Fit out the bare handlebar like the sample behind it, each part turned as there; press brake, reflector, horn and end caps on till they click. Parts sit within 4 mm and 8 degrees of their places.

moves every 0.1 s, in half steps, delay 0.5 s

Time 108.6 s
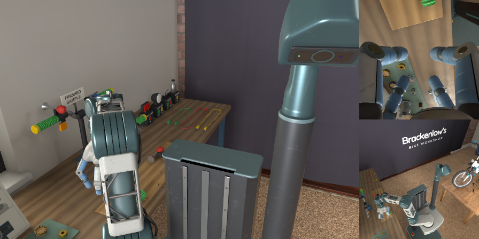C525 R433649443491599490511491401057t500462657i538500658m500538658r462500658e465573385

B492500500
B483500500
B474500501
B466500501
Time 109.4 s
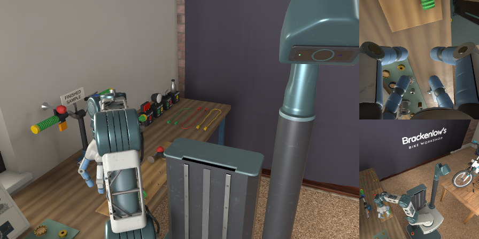C525 R435649448491599489512491401057t500462657i538500658m500538658r462500658e468573392

B437500501
B434500501
B433500501
B433500502
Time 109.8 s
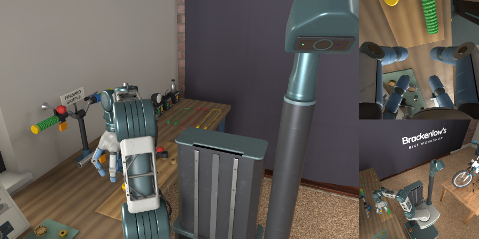C525 R444649468491599489512491401057t500462657i538500658m500538658r462500658e476573411

B433500502
B435500501
B438500501
B442500501
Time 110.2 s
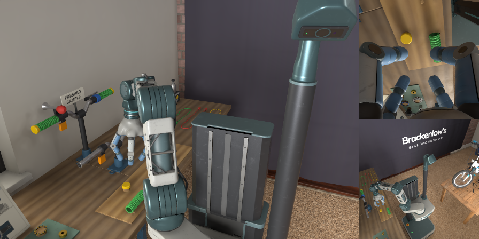C525 R455649492491599489512490401057t500462657i538500658m500538658r462500658e488573438

B447500501
B453500501
B460500501
B468500501
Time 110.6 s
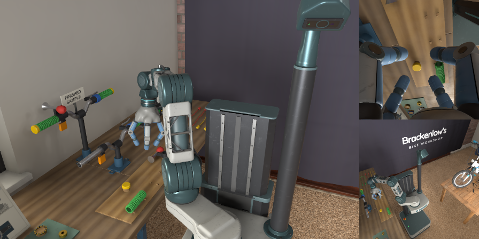C525 R468649522491599489513490401057t500462657i538500658m500538658r462500658e500573464

B476500501
B484500500
B493500500
hold
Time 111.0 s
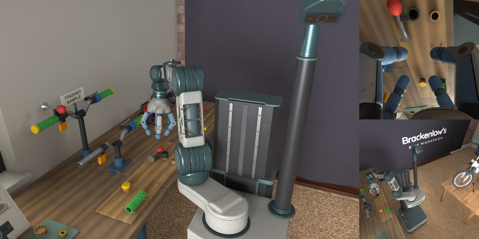C525 R475649539491599489513490401057t500462657i538500658m500538658r462500658e508573484

R499498497
hold
hold
hold
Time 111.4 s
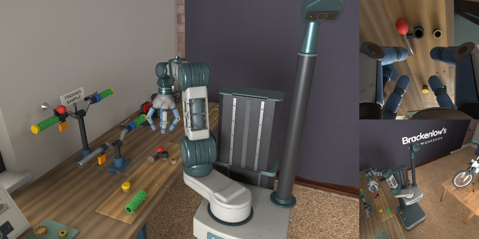C525 R479649548491599489513490401057t500462657i538500658m500538658r462500658e511573491

R507534500500502500500
R516568498
R513580499500502500500
R507576500
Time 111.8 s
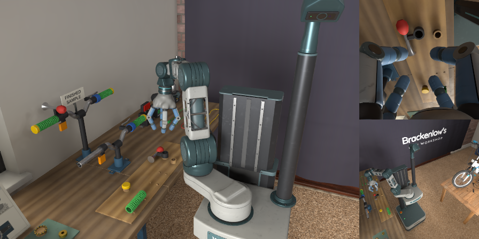C525 R479649548491599489513490401057t500462657i538500658m500538658r462500658e511573491

R501576498
R498570499
R500542500
hold
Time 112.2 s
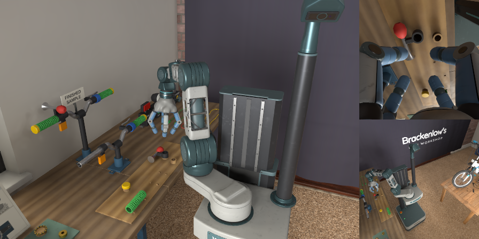C525 R481658548491599489512490401057t500462657i538500658m500538658r462500658e511573492

R501500498
hold
R500504500
R498522499501500498500
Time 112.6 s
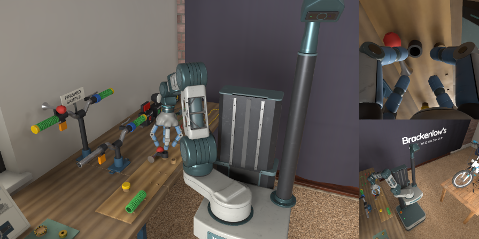C525 R481674548491599489512490401057t500462657i538500658m500538658r462500658e509575496

R499540497
R499540497
R501532498
R500526500
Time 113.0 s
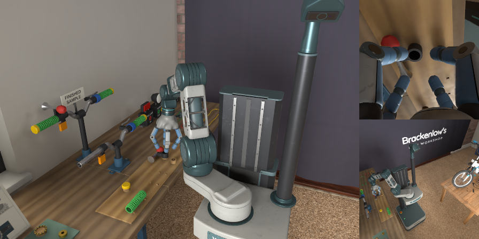C525 R481674548491599489511490401057t500462657i538500658m500538658r462500658e509575496

R498524499500498500500
hold
R500504500
hold
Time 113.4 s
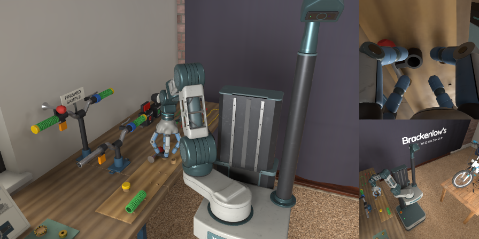C525 R481682547491599489511490401057t500462657i538500658m500538658r462500658e507576499

Rt500505500i494500500m500495500r506500500
hold
Rt500505500i494500500m500495500r506500500
Rt500505500i494500500m500495500r506500500
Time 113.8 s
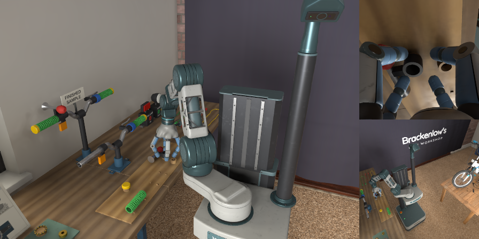C525 R481686547492599489512490401057t500462657i538500658m500538658r462500658e506577501

Rt500505500i494500500m500495500r506500500
Rt500501500i494500500m500495500r501500500
Rt500499500i494500500m500495500
Ri494500500m500495500
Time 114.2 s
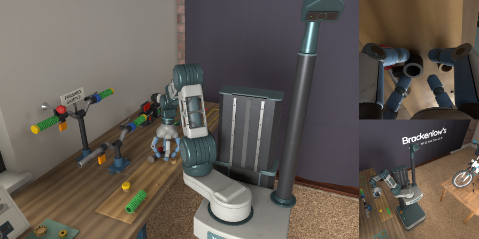C525 R481686547492599489512490401047t500467657i532500658m500533658r468500658e506577501

Ri494500500m500495500
Ri494500500m500495500
Ri494500500m500495500
Ri499500500m500495500
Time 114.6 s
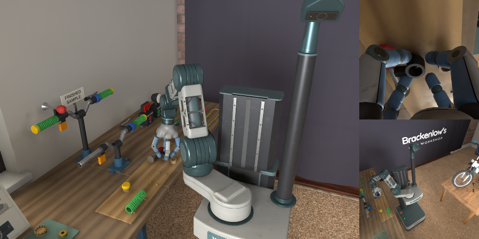C525 R481686547491599489512490401039t500468658i525500658m500527658r470500658e506577501

Rm500495500
Rm500495500
Rm500495500
Rm500495500
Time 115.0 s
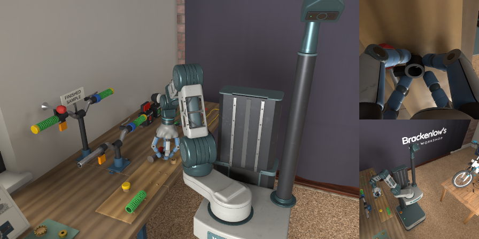C525 R481686547492599489512490401034t500468658i519500658m500521658r469500658e506577501

Rt500503499i495500498m500497498r505500498
Rt500507498i491500496m500493496r509500497
Rt500508497i490500495m500493495r510500496
Ri492500496m500493496
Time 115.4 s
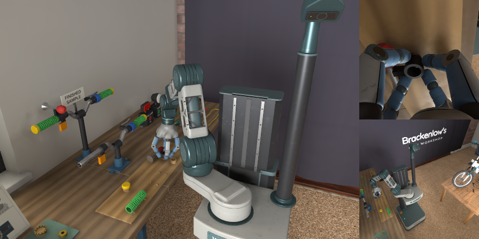C525 R481686547492599489512490401030t500468658i520500658m500517658r469500658e506577501

Rr508500497
hold
hold
R500486500m500493497
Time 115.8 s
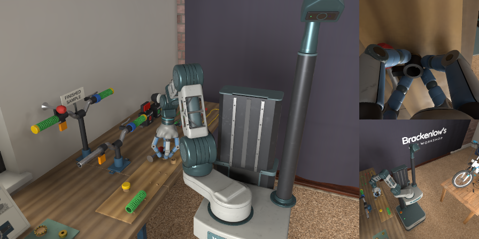C525 R481686547491599489512490401027t500469657i517500657m500515657r472500657e506577501

R500472500i492500496r508500497
R501458503
R503452507503502499500m500493496
R507456514515514495500t500507498i491499496m500492496r510499497
R510468521530526491500t500508497i490499495m500491495r510499496
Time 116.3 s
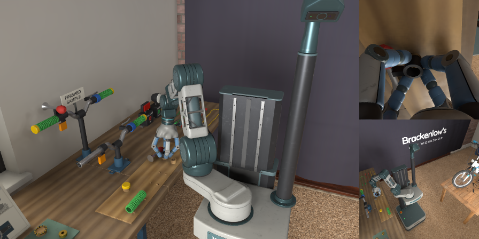C525 R481685547492599489512490401026t500470657i517500657m500515656r473500657e506576501

R510476525537532491500i490499495r510499496
R512478529540532493500i490499495r510499496
R515478531542532494500
R512480532544532495500
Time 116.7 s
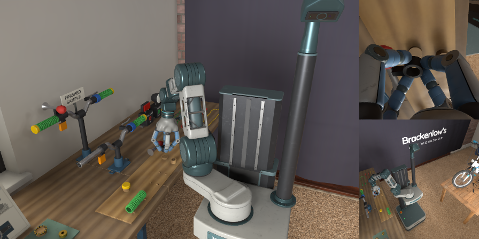C525 R482675550493600498505498400025t500470657i516500656m500514656r473500657e508574494

R512480532544532498500
R512480532542530501500
R512480532543530504500
R514482533544528505500
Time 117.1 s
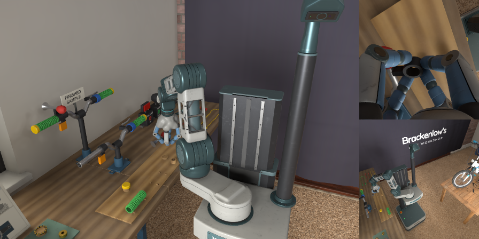C525 R485670557501596528482528406024t500471657i516500656m500514656r474500656e507572482

R512482532546526506500
R514482533547526509500
R512482532547524512500
R512482532549522513500
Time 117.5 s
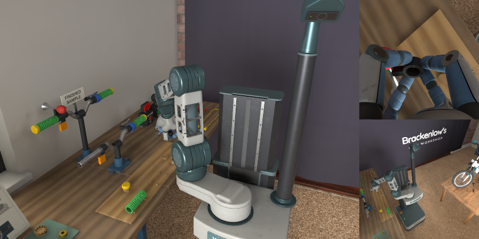C525 R488666564508585552464551422023t500471656i516500656m500514656r474500656e504572474

R514482533549520513500
R513484535548518515500
R513484535548516517500t500506498i490499495m501492496r509499496
R513484535548514517500i490499495m501492496r508499496
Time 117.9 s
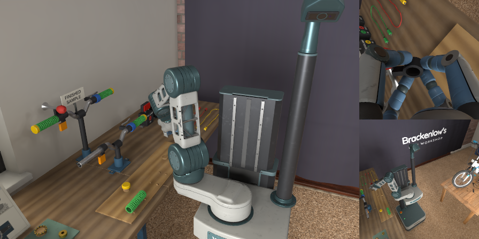C525 R491661572515564575447569451023t500471656i516500656m500514656r474500656e499572474

R513484535548510517500i490499495m501492496r508499497
R513484535548508517500i490499495m501492496r508499497
R510486528542506516500i489499495m501492496r508499497
R507490522533504512500i489499495m501492496r508499497
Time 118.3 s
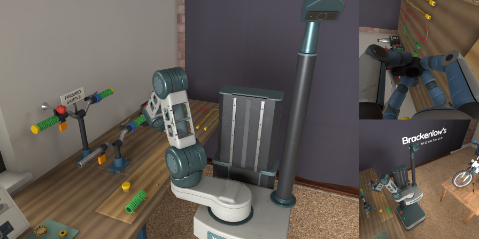C525 R494657580521536591434574486023t500471656i516500656m500514656r475500656e488577483

R507496512520502506500i490499495m502492496r508499497
Ri490499495m502492496r508499497
R500500500i490499495m502492496r508499497
Ri490499495m502492496r508499497
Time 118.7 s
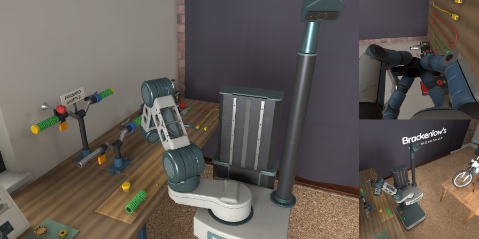C525 R496652587523508597425565513023t500472656i516500656m500514656r475500656e477592495

R497500501t500505498i492499496m502494497r506499497
R487500498t500503499i494499498m502497499r503499499e495502485
R472500496t500502500i496499499m502499500r501499500e489506473
R464500493t500501500i497499499m501499500r500499500
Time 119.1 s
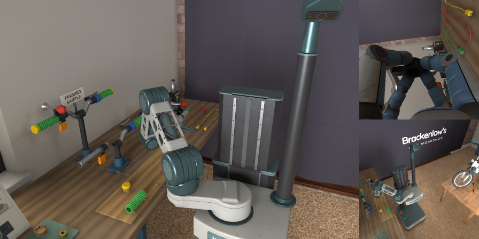C525 R497651589524500597423561519023t500472656i516500656m500514656r475500656e475598498

R463500495t500501500i498499499m501500500r500499500
R464500496t500501500i498499499m501500500r499499500
R466498494t501500500i499499499m501500500r500499500
R479500496i499499499m501500500r500499500
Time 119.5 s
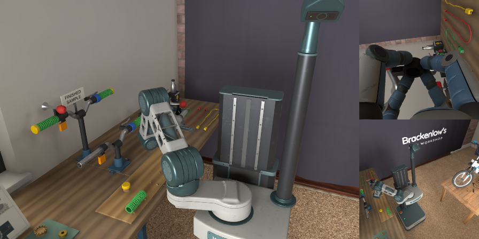C525 R494652588524500597423561519024t500471656i516500657m500514657r474500656e474598495

Rm501500500
Rr500499501
hold
Ri499500500
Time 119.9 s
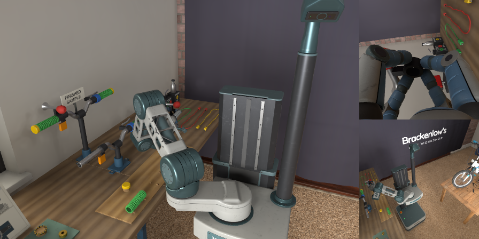C525 R486651587524500597423561519026t500470657i517500657m500516657r473500657e470599492

B504500500
Rr500500499 B512500500
R499498497 B522500500
B530500500
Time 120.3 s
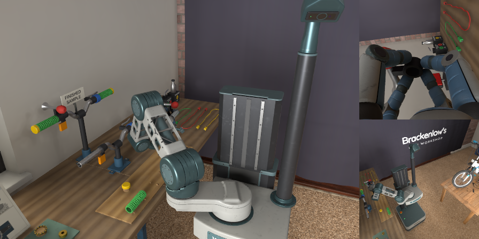C525 R485652587524500597423561519027t500470657i517500657m500516657r472500657e469600491

Rr501500500 B538500500
B545500500
B551500500
Rt500500499 B556500500
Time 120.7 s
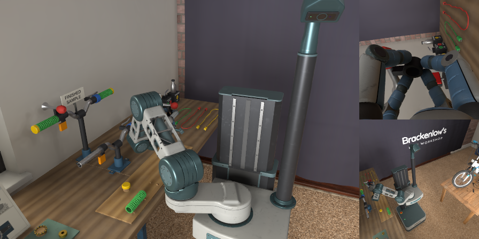C525 R483652583524500597423561519027t500470657i517500657m500516657r472500657e468600487

Rt500500499 B561500500
Rt500501500i500499500 B564500500
B567500500
B568500500
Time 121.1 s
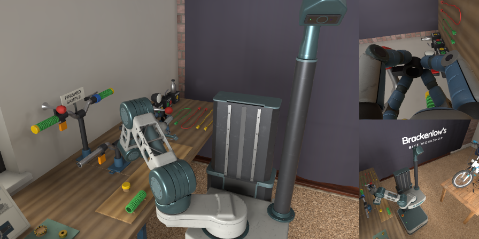C525 R476652564524500597423561519027t500470657i517500657m500516657r471500657e460600469

B567500500
B566500501
B564500500
B560500500
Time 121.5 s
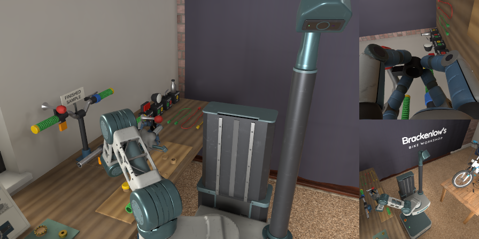C525 R464652538524500597423561519027t500470657i517500657m500516657r471500657e448600442

B555500500
B550500500
B544500500
B536500500
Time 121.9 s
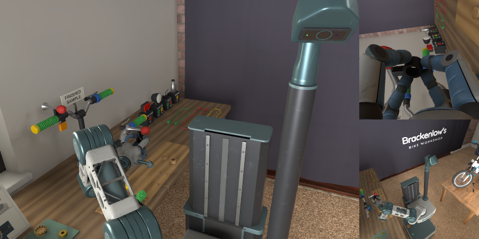C525 R452652511524500597423561519027t500470657i517500657m500516657r471500657e437600415

B528500500
B520500500
B511500500
hold
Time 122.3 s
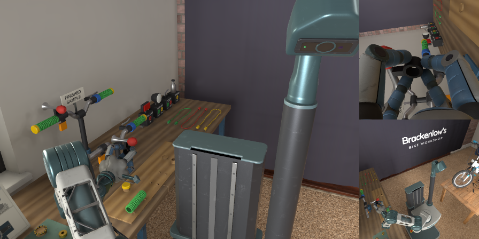C525 R442651488524500597423561519027t500470657i517500657m500516657r471500658e428600394

hold
hold
hold
hold
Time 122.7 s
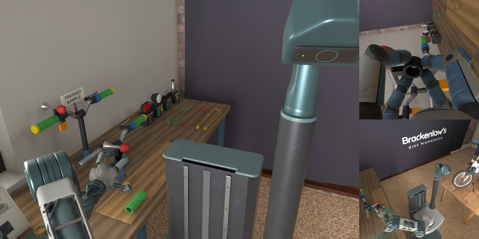C525 R439651481524500597423561519027t500470657i517500657m500516657r471500658e424600385

hold
R493500486
R483500472e490506467
R468504462e484510456
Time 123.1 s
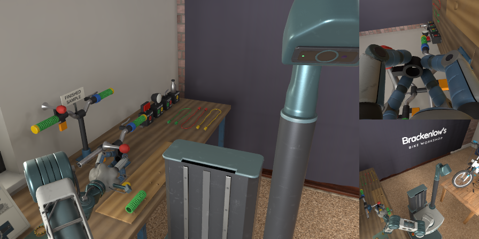C525 R440652481524500597423561519027t500470657i517500657m500516657r471500658e424600386

R456506462e477514454
R448510470e472516463
R444512480
R442514483
R440514482
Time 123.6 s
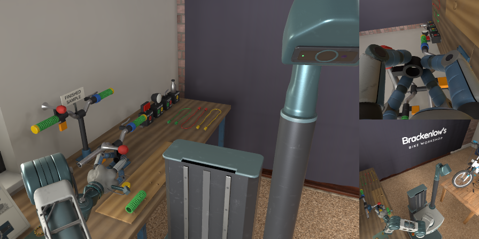C525 R437652477524500597423561519027t500470657i517500657m500516657r471500658e422601380

R440512482
R441512485
R439512491
R439512498
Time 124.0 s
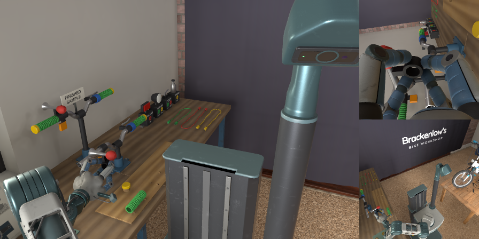C525 R426654472524500597423561519027t500470657i517500657m500516657r471500658e415605374

R441510509
R446506520
R455502525
R469502525
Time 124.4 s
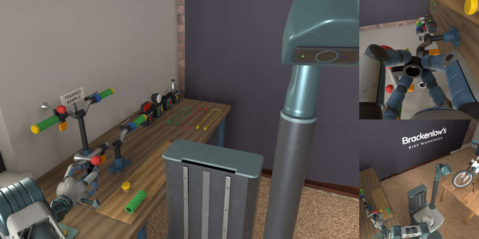C525 R411657468524500597423561519027t500470657i517500657m500516657r471500658e408610370

R486500515
R495500504
hold
hold
